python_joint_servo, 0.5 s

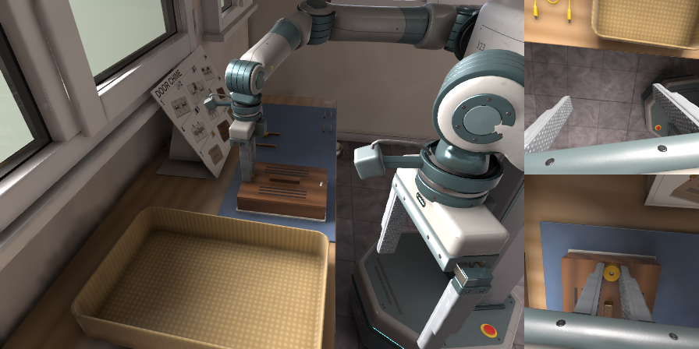R joints 94 6 -102 66 -81 80 77, 698 24 827, 0 0 -100, -30 -95 0, 24. L joints 105 74 -89 108 99 -104 35, 503 486 974, 0 0 -100, 0 -100 0, 128. Torso joints 596. Base. Camera 704 732 1351, -5 -80 -60, -100 6 0
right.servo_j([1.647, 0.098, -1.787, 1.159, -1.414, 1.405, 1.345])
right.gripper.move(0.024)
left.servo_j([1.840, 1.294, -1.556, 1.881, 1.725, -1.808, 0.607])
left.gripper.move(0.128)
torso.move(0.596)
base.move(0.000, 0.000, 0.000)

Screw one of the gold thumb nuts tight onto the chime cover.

right.servo_j([1.662, 0.093, -1.818, 1.155, -1.388, 1.385, 1.686])
right.gripper.move(0.000)
left.servo_j([1.844, 1.291, -1.553, 1.877, 1.728, -1.814, 0.607])
torso.move(0.593)
